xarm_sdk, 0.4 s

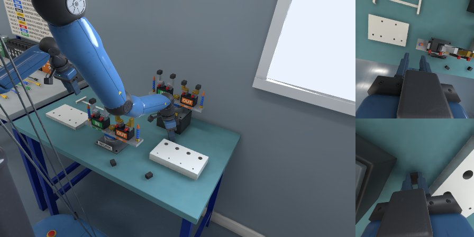R 566 -295 18, 14 -16 -98, -74 -67 0, 18. L 336 100 253, 34 2 -94, 3 -100 -1, 30. Base. Camera -327 -715 779, 77 34 -55, 46 -88 10
right.set_servo_cartesian([565.9, -294.7, 18.2, 179.7, -12.0, -47.6])
right.set_gripper_position(165)
left.set_servo_cartesian([336.2, 99.8, 253.3, -179.6, -20.0, 1.5])
left.set_gripper_position(274)
base.move(0.0, 0.0, 0.0)

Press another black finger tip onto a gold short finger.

right.set_servo_cartesian([564.3, -279.4, 65.0, 179.9, -12.1, -42.8])
right.set_gripper_position(13)
left.set_servo_cartesian([336.4, 99.7, 253.6, -179.6, -20.0, 1.5])
base.move(0.1, -0.1, 0.0)
